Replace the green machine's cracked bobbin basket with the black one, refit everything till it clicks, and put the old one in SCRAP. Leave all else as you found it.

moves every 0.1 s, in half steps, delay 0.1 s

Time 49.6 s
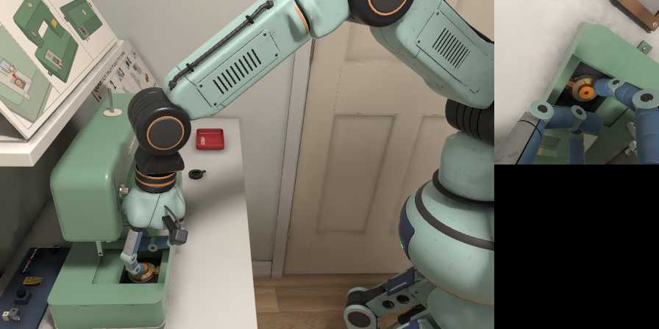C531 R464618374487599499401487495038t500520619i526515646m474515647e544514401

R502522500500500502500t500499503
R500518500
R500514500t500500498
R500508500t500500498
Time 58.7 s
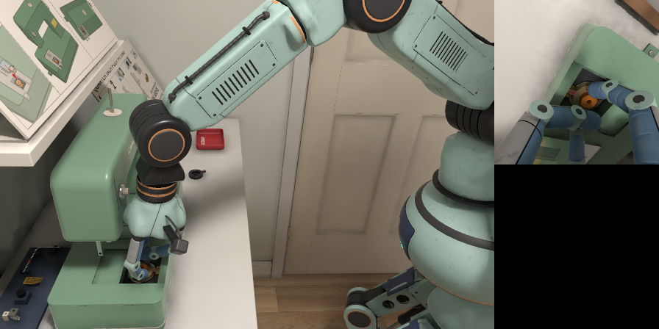C531 R464621374487599499401487494027t500519621i520512646m481511646e543516401

hold
Rt500500498
Rt500500498
hold
hold
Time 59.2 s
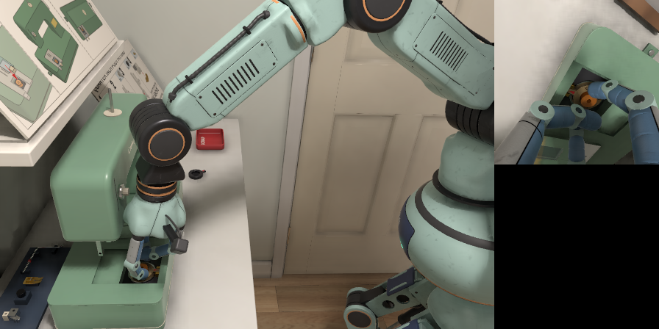C531 R464621374487599499401487494027t500519621i520512646m481511646e543516401

Rt500500501i504503500m496503500
Rt500500502
Ri505503500m496503500
Rt500500499i504502500m495502500
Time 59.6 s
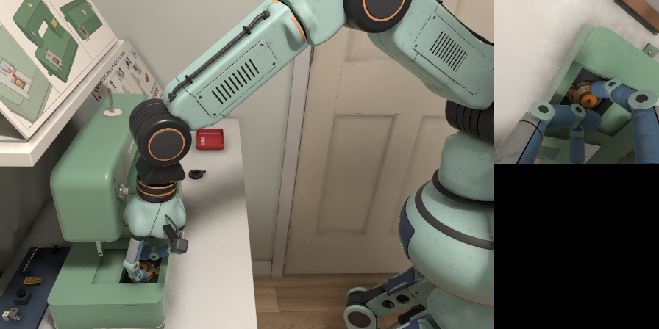C531 R464621374487599499401487494033t500519622i524514646m477513646e543516401

hold
hold
Rt500500499
Rt500500498
hold
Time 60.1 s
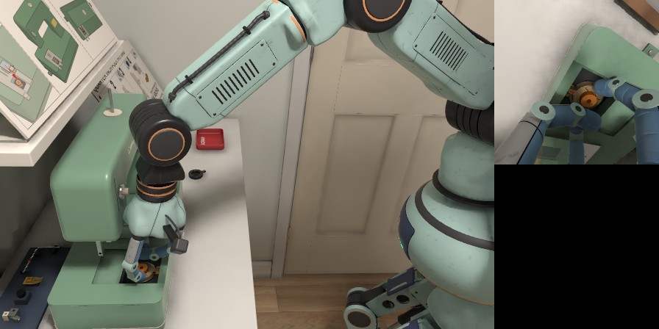C531 R464621374487599499401487495037t500519619i526515646m474515646e543516401

Rt500500498
Rt500501498
Rt500501499
Rt500500502
hold
R500502500t500499503
R500504500t500499503
R498506498500500502500
